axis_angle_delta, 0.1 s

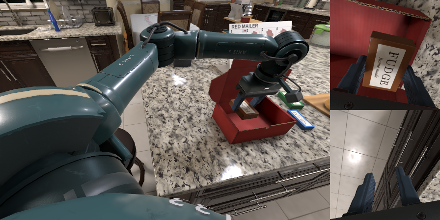R 423 -233 1060, 17 0 -98, 1 100 0, 32. L 542 138 1032, 10 15 -98, -83 55 1, 54. Base. Head 46 42. Camera 88 60 1349, 52 54 -67, 72 -69 0

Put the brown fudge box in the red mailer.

right position: 0.0 0.0 0.0
left position: 2.5 -0.2 -3.1; rotation: 0.01 -0.58 0.82 1.2; gripper: 4.5
base: 0.0 0.0 0.0
